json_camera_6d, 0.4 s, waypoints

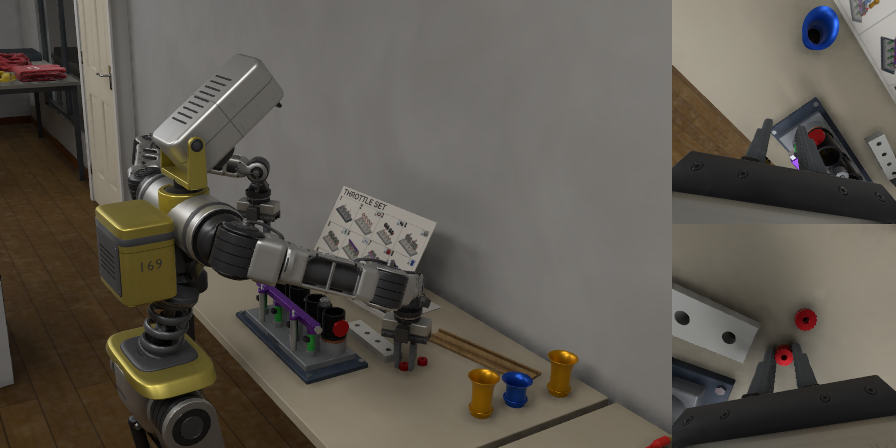R 165 337 1847, -2 94 33, 93 14 -33, 23. L -214 50 2129, -2 94 33, 94 13 -31, 32. Base. Camera 931, 2 -95 -33
{"right": {"position": [0.165, 0.337, 1.847], "rotation": [0.358, -0.297, 0.885, 0.934, 0.137, -0.331], "gripper": 0.023}, "left": {"position": [-0.214, 0.050, 2.129], "rotation": [0.337, -0.303, 0.891, 0.941, 0.127, -0.312], "gripper": 0.032}, "base": [0.000, 0.000, 0.000]}

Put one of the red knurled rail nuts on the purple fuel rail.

{"right": {"position": [0.156, 0.299, 1.834], "rotation": [0.156, -0.320, 0.934, 0.987, 0.071, -0.141], "gripper": 0.001}, "left": {"position": [-0.214, 0.051, 2.128], "rotation": [0.337, -0.303, 0.891, 0.941, 0.127, -0.312], "gripper": 0.032}, "base": [0.000, 0.000, 0.000]}
